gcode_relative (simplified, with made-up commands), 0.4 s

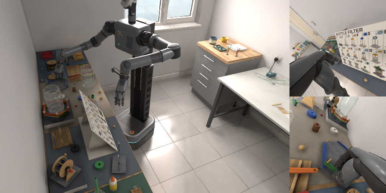R 493 -499 36, 1 -2 -100, 85 53 0, 4, tips 16 36 123, 24 57 125, 6 57 124, -13 42 57. L 544 340 272, 0 1 -100, -87 -50 0, 96, tips 17 13 122, 29 -106 123, 6 -107 125, -18 -107 121. Base. Camera 1332 1135 1143, -64 -47 -61, -63 78 6

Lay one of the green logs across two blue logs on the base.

T1 G91 G1 X-0.5 Y0.0 Z-6.5 A0.0 B0.0 C0.0 S0.0
T1 M100 (thumb) 1.5 -0.6 0.3
